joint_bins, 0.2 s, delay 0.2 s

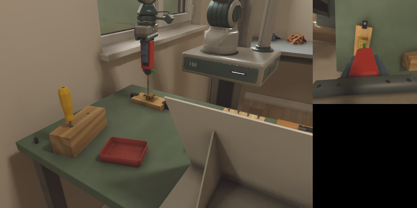R joints 8 16 -21 134 11 31 34, 368 -159 203, 0 0 -100, 95 30 0, 42. Torso joints 600. Base. Camera 1023 386 426, -71 -55 -45, -61 79 -1

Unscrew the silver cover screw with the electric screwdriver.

128 128 128 128 128 128 128 74 128 128 128 128
